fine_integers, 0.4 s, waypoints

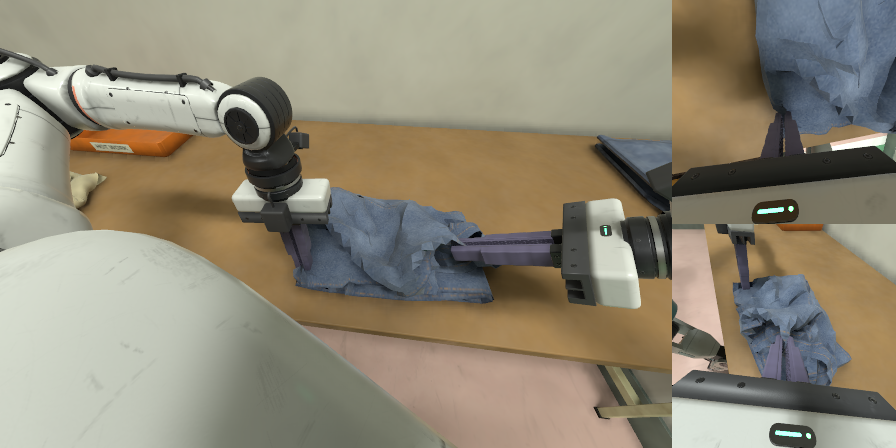R 427 -1 888, 0 77 -64, 100 0 0, 7. L 287 226 829, -1 -13 -99, 47 -88 11, 4. Base. Head 35 48. Camera 135 45 1186, 55 38 -74, 57 -82 0
42726,-79,88774,-16982,-17007,-7973,728,28685,22559,82878,29334,7232,-642,444,0,0,0,6113,8368

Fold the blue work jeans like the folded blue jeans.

43476,-1730,88881,-16998,-17004,-7964,805,28664,22560,82869,29350,7222,-668,0,-1,5,5,6111,8367
